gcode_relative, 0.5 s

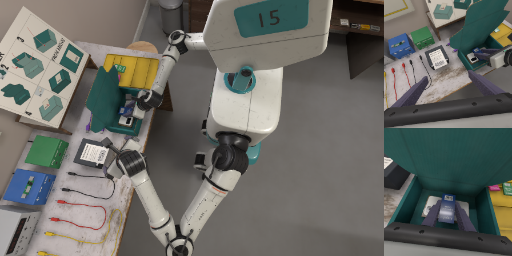R 558 26 843, 67 2 -74, 4 -100 0, 44. L 470 274 1008, 53 -17 -83, -31 -95 0, 128. Base. Camera 155 373 1792, 5 -32 -94, -98 -20 2

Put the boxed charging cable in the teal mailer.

T1 G91 G1 X0.4 Y0.1 Z-0.4 A0.0 B0.0 C0.0 S58.7
